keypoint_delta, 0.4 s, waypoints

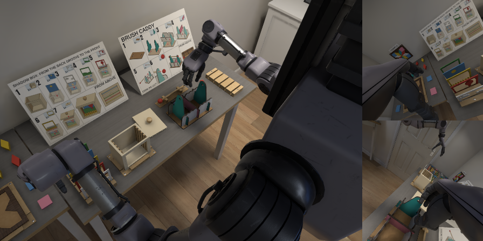R 95 804 844, -5 100 -7, -71 -8 -70, 32, tips 15 23 125, 23 70 125, 5 70 125, -11 40 65, -27 38 59. L -343 737 348, 0 100 0, 78 0 -63, 96, tips 15 12 123, 26 -105 124, 5 -106 125, -16 -106 122, -40 -102 103. Base. Camera 1828, 4 79 61, 100 -5 0

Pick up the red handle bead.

R501499502496500497503501503t500500500i500499500m500499500r500500499l500500500 L501500502499500500499500500 B525442486
